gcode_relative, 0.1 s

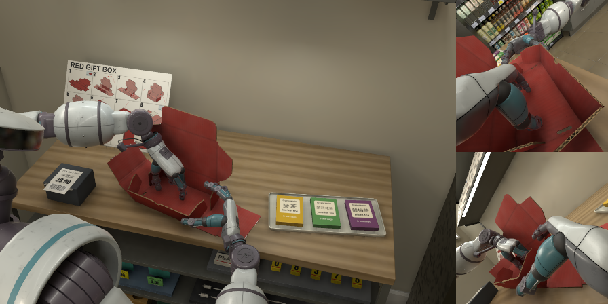R 673 -93 69, 4 100 -6, 96 -2 28, 119, tips 22 -17 150, 30 124 154, 9 129 154. L 719 48 22, 0 0 -100, 1 100 0, 48, tips 21 -12 153, 21 -106 154, 9 -54 91. Base. Camera -255 -677 1057, 72 38 -59, 48 -88 2

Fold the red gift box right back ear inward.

T1 G91 G1 X1.9 Y-0.3 Z0.6
T1 M100 (thumb) 0.1 -1.5 -0.9
T1 M100 (index) -0.1 -0.3 1.0
T1 M100 (middle) 0.4 4.0 -0.2
T2 G91 G1 X0.0 Y0.0 Z0.0 A0.0 B0.0 C0.0 S50.9
